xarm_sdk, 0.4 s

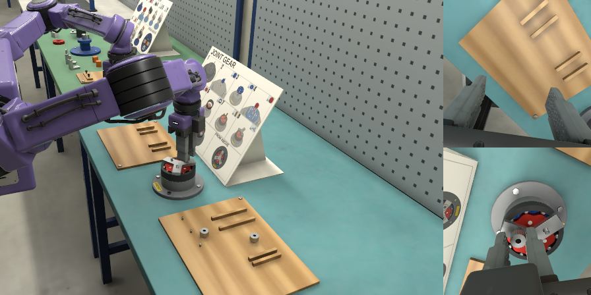R 495 -106 943, 0 0 -100, -83 -56 0, 25. L 403 173 992, 0 0 -100, 66 -76 0, 76. Base. Camera 134 -986 1490, 41 77 -48, 90 -44 6
right.set_servo_cartesian([495.2, -105.8, 943.2, 179.9, -0.2, -56.2])
right.set_gripper_position(224)
left.set_servo_cartesian([402.7, 173.3, 991.8, -179.9, 0.1, 41.0])
left.set_gripper_position(689)
base.move(0.0, 0.0, 0.0)

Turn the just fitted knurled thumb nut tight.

right.set_servo_cartesian([495.3, -105.9, 943.2, 180.0, -0.2, 11.0])
left.set_servo_cartesian([402.6, 173.2, 991.9, -179.9, 0.1, 41.0])
base.move(0.1, 0.0, 0.0)
